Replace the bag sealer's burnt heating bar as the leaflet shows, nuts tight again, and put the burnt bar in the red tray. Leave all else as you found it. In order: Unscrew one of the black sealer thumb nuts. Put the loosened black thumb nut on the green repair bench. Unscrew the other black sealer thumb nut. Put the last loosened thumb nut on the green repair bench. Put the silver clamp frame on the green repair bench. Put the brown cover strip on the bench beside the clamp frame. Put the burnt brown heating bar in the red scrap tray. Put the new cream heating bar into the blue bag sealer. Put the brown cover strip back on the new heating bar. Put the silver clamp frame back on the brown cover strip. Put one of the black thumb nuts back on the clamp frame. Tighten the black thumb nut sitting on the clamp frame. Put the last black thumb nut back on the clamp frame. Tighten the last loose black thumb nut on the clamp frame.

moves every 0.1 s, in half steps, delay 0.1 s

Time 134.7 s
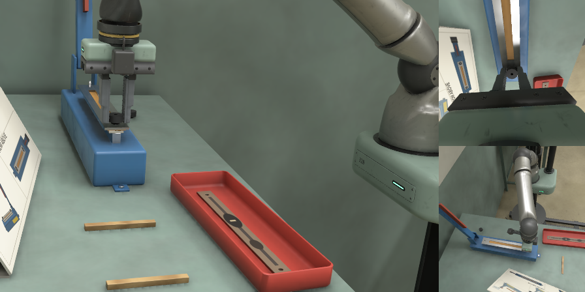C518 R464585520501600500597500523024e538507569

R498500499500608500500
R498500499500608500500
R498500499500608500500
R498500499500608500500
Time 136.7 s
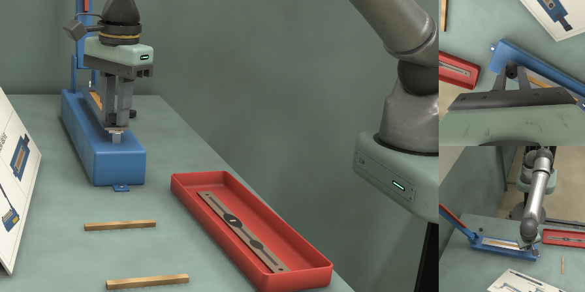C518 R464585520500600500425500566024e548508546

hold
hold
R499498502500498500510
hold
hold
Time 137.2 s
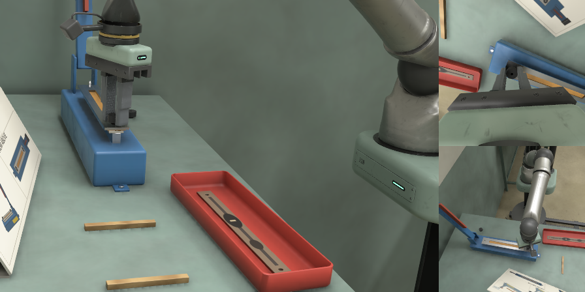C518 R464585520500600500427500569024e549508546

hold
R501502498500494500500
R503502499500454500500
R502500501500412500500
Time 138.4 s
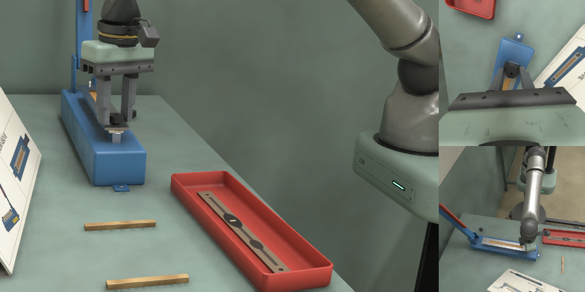C518 R464585520500600500433500425034e545506554

R500500500500392500500
R500500500500390500500
R500500500500392500500
R499500502500392500500
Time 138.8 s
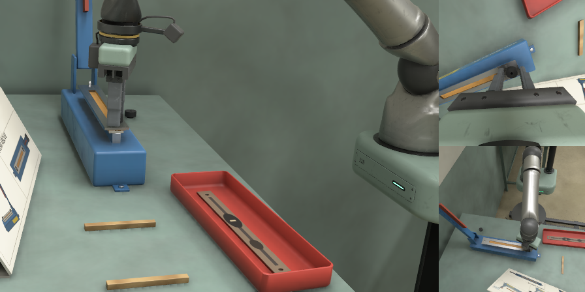C518 R464585520500600500511500401034e543506559

R500500500500392500500
R500500500500392500500
R500500500500392500500
R500500500500392500500
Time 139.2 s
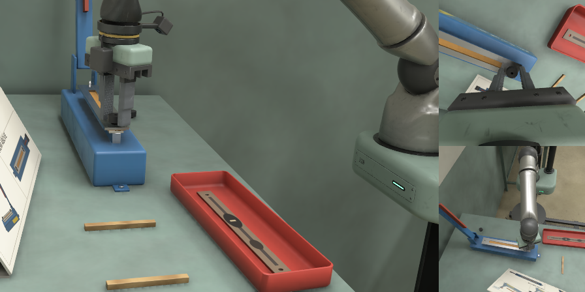C518 R464585520500600500574500433034e541506563

R500500500500392500500
R500500500500392500500
R500500500500392500500
R500500500500392500500
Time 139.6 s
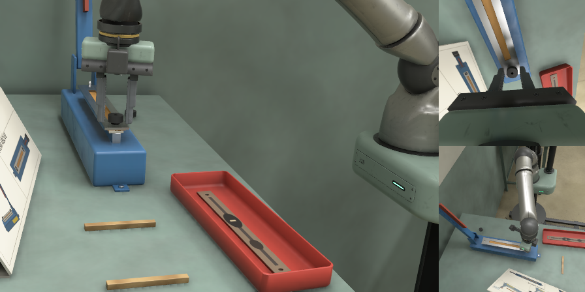C518 R463585520500600500598500520034e538507568

R500500500500392500500
R500500500500392500500
R500500500500392500500
R500502500500396500500
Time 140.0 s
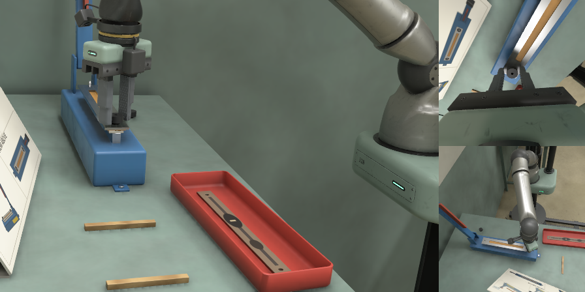C518 R463585520500600500560500580034e536509572

R500502500500422500500
R500500500500452500500
R501500498500478500500
hold
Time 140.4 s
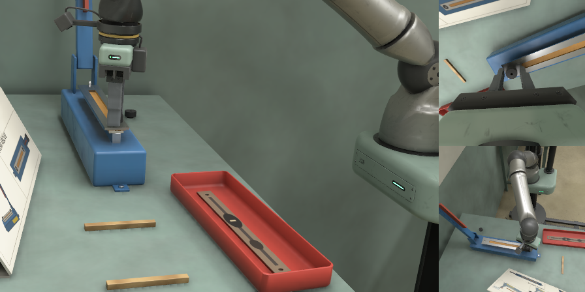C518 R463585520500600500493500600034e534510575

hold
R500500500500500500466
hold
R500500500
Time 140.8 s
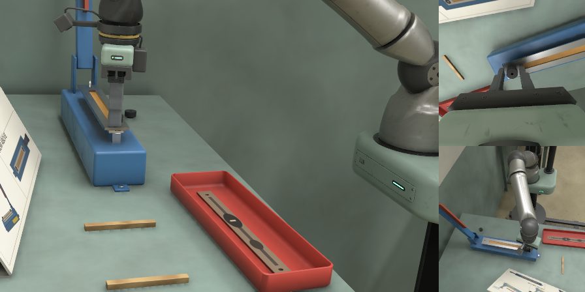C518 R464585520500600500490500600024e534510575

hold
R500500500498504499500
R500500500498516499500
R500500500500534500500
R500500500500566500500e505496496
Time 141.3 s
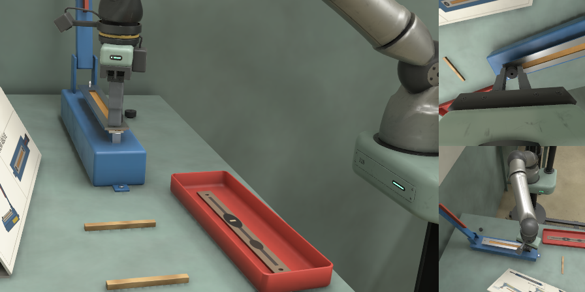C518 R464585520500600500496500600024e534510574

R500500500500594500500
R500500500500606500500
R500500500500608500500
R500500500500608500500
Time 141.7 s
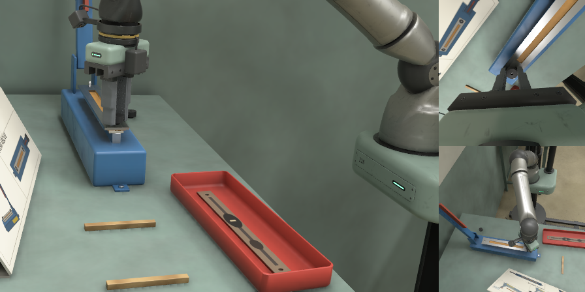C518 R464585520500600500557500582024e535509572

R500500500500608500500
R500500500500608500500
R498500499500610500500
R498500499502610501500
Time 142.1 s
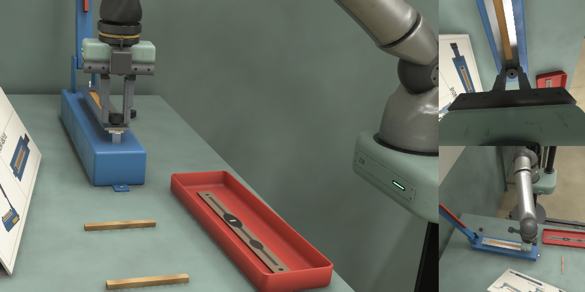C518 R464585520500600500599500514024e538507568

R498500499502608501500
R498500499500608500500
R498500499500608500500
R498500499500608500500
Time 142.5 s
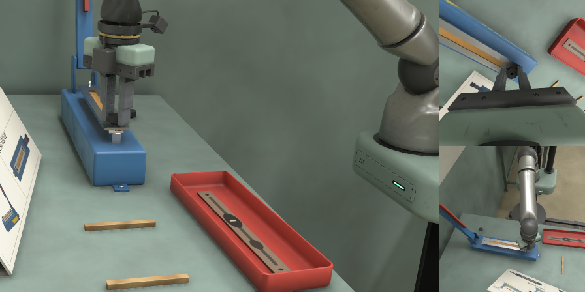C518 R464585520500600500576500436024e541506563

R498500499500608500500
R498500499500608500500
R498500499500608500500
R498500499500608500500
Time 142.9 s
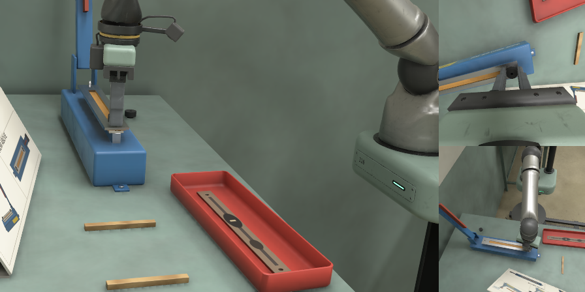C518 R464585520500600500504500400024e543506559

R497500501500610500500
R497500501500608500500
R497500501500608500500
R497500501502608501500
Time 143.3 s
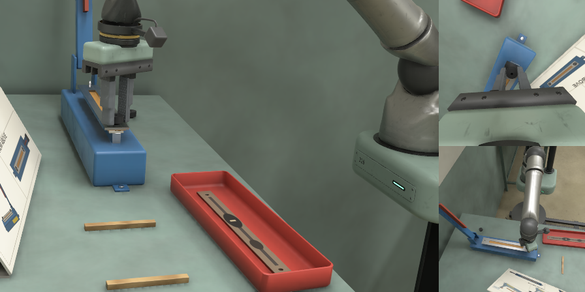C518 R464585520500600500436500423024e545506554

R499500502503608499500
R499500502501608498500
R499500502500608500500
R499500502500610500500
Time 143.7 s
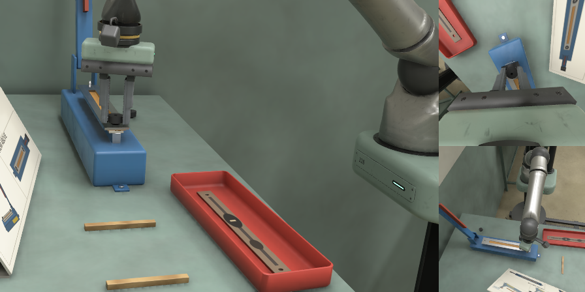C518 R464585520500600499400500506024e547507549

R499500502501602498500
R500500500501562498500
hold
R500500500500502500500
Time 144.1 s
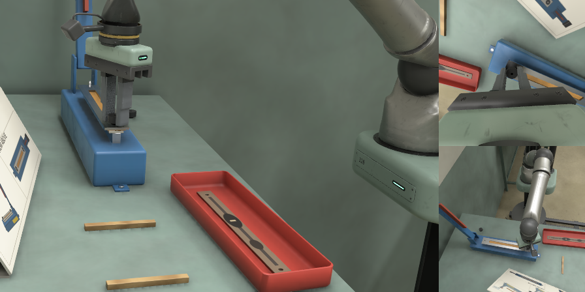C518 R464585520500600500425500566024e549508546

hold
hold
R500500500500500500510
hold
hold
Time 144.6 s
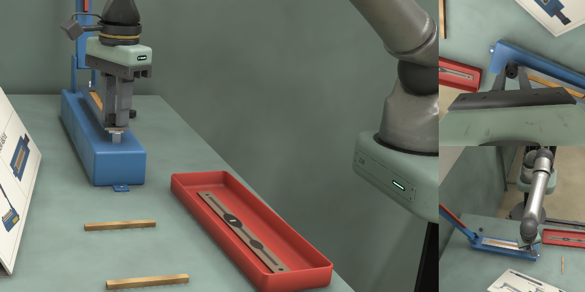C518 R464585520500600500427500569026e549508546

R500500500
R500500500500492500500
R500500500500454500500
R500500500500412500500
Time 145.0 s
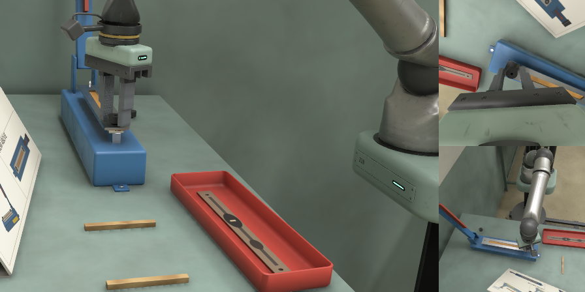C518 R464585520500600500422500563034e549508546

R499500502500394500500
R500498500500392500500
R500498500500392500500
R500500500500392500500
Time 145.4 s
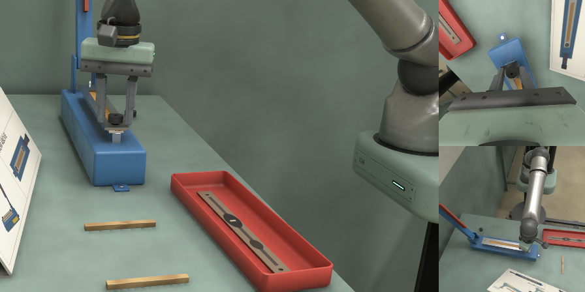C518 R464585520500600500401500488034e547507550

R500502500500392500500
R500500500500392500500
R500500500500392500500
R500500500500392500500
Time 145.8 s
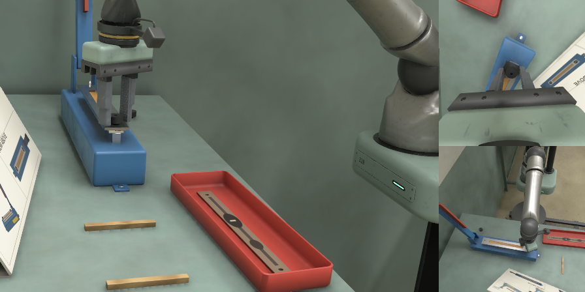C518 R464585520500600500434500425034e545506554

R500500500500392500500
R500498500500392500500
R500500500500392500500
R500500500500392500500
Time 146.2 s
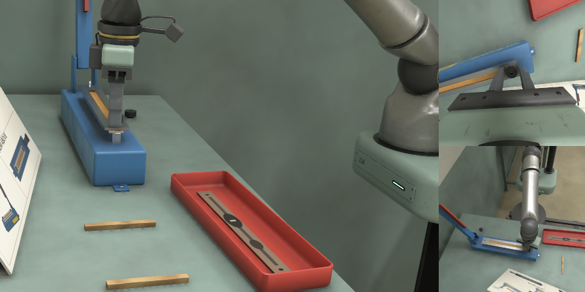C518 R464585520500600500521500402034e543506559

R500500500500392500500
R500500500500392500500
R500500500500392500500
R500500500500392500500
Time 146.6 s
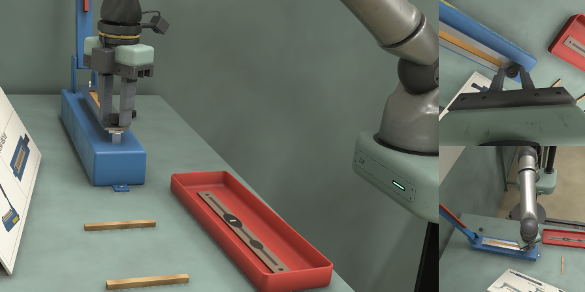C518 R464585520500600500586500450034e541506563

R500500500500392500500
R500500500500392500500
R500500500500392500500
R500500500500392500500
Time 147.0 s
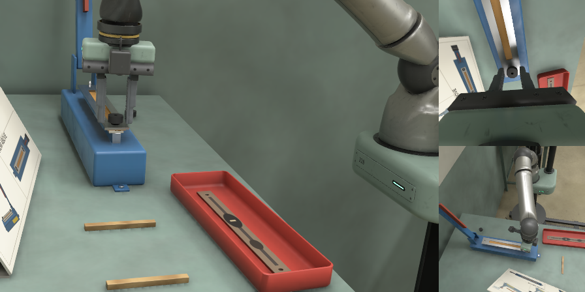C518 R463585520500600500598500520034e538507568

R500502500500392500500
R500500500500392500500
R500500500500392500500
R500500500500396500500
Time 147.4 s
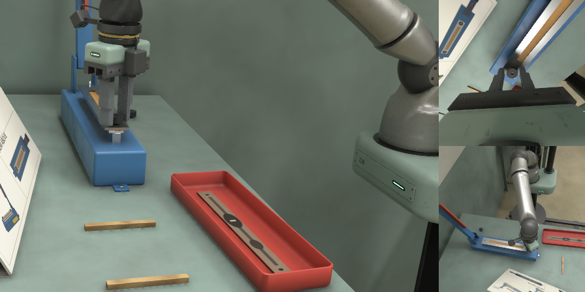C518 R463585520500600500542500591034e536509572

R500502500500422500500
R500502500500452500500
R500502500500478500500
R500500500500494500500
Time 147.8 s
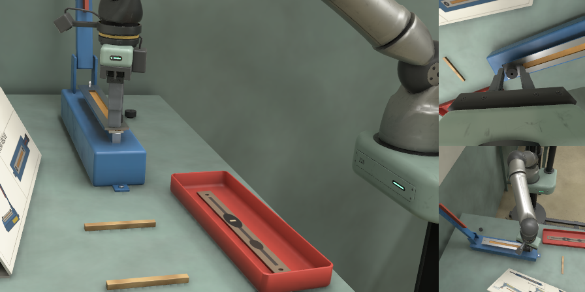C518 R464585520500600500491500600034e534510575

hold
R500500500500500500466
hold
hold
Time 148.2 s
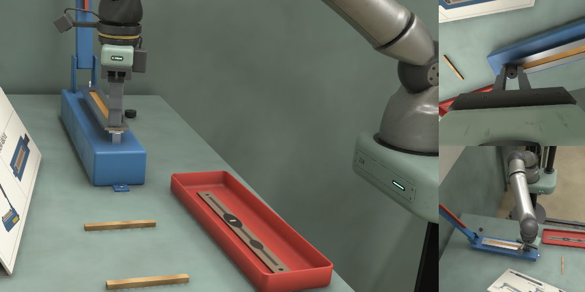C518 R464585520500600500490500600024e534510575

hold
R500500500500504500500
R500500500500516500500
R500500500500534500500
R500500500500566500500
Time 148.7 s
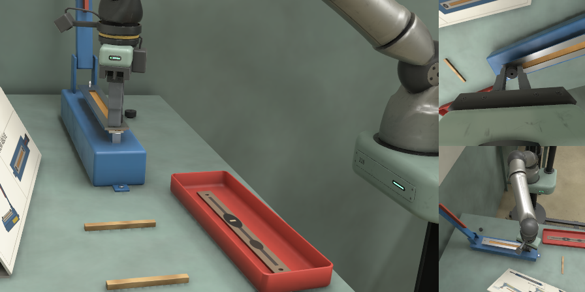C518 R464585520500600500499500600023e534510575

R500500500500594500500
R500500500500606500500
R500500500500610500500
R500500500500610500500
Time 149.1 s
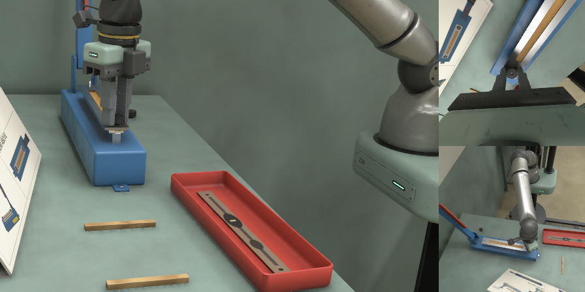C518 R464585520500600500565500576023e536509571

R500500500500608500500
R500500500500608500500
R498500499502608501500e508498486
R498500499502608501500
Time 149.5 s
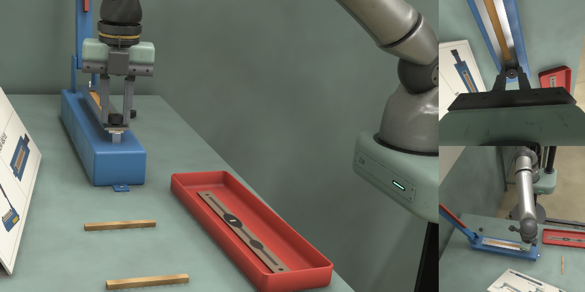C518 R464585520500600500600500503023e538507567

R498500499500608500500
R498500499500608500500
R498500499500608500500
R498500499500608500500
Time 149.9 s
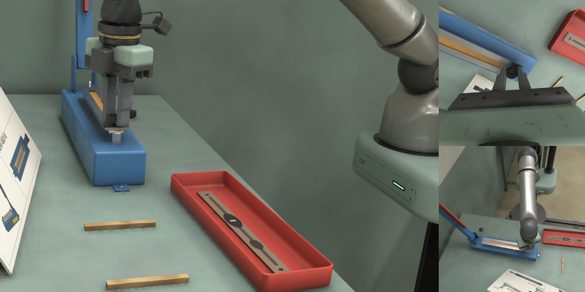C518 R464585520500600500577500436023e540506564

R498500499500608500500
R498500499500610500500
R498500499500608500500
R498500499500608500500
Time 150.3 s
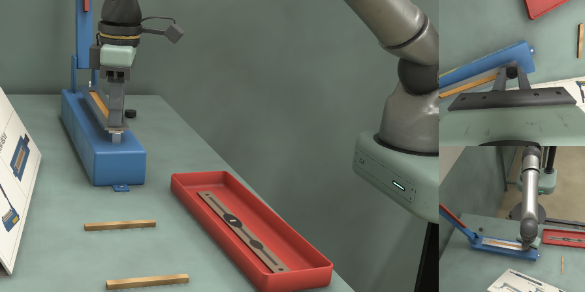C518 R464585520500600500503500400023e543506559

R497500501500608500500
R497500501500608500500
R497500501500610500500
R497500501501610498500
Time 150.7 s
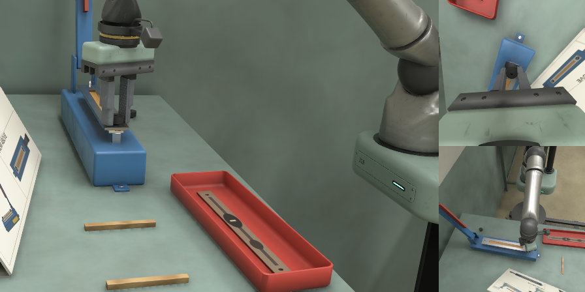C518 R464585520500600499429500430023e545506555

R499500502501608498500
R499500502502608501500
R499500502503608499500
R499500502501608498500
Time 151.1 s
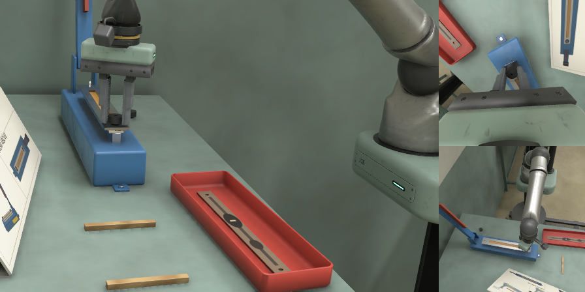C518 R464585520500600499401500516023e547507550

R499500502500600500500
R499498502500562500500
R500498500500522500500
hold
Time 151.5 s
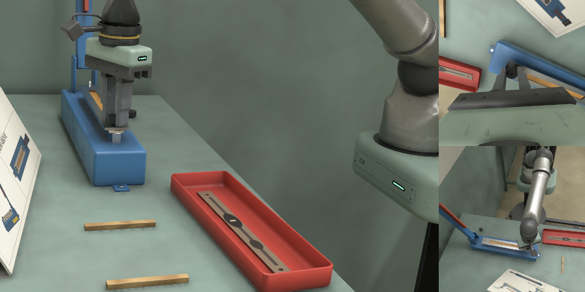C518 R464585520500600500426500567023e548508546

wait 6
R500496500500500500511
hold
hold
R500502500
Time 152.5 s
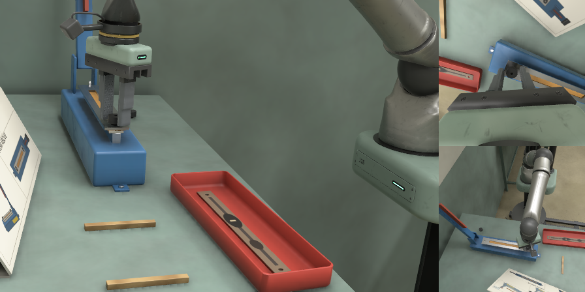C518 R464585520500600500427500569034e549508546

R500502500500476500500
R500502500500432500500
R500500500500404500500
R500498500500396500500
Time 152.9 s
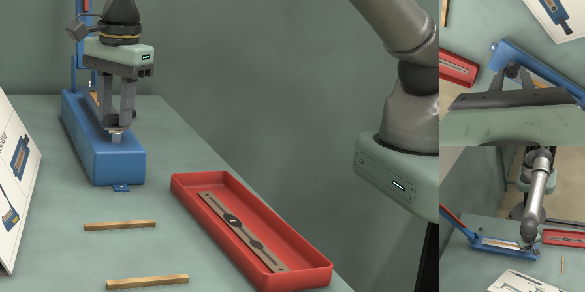C518 R464585520500600500413500549034e548508547

R500498500500392500500
R500500500500392500500
R500502500500394500500
R502502501500394500500
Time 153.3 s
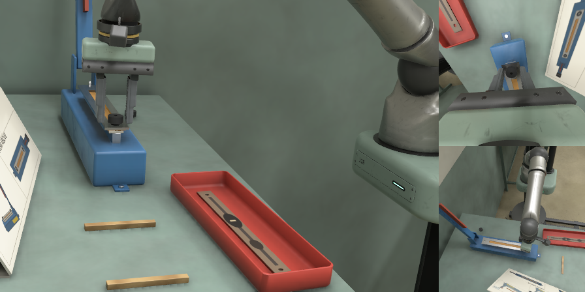C518 R463585520500600500405500470034e546507552

R501500503500394500500
R500498500500394500500
R498500499500394500500
R500500500500394500500
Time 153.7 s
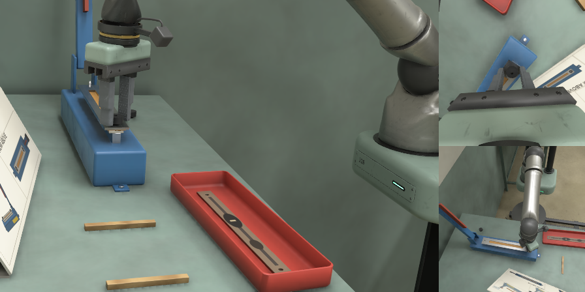C518 R464585520500600500457500410034e544506556

R500500500500394500500
R500500500500392500500
R500500500500392500500
R500500500500394500500
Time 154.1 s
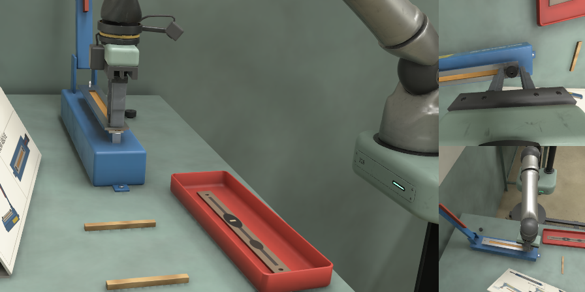C518 R464585520500600500537500407034e542506561

R500500500500394500500
R500500500500394500500
R500500500500394500500
R500500500500394500500
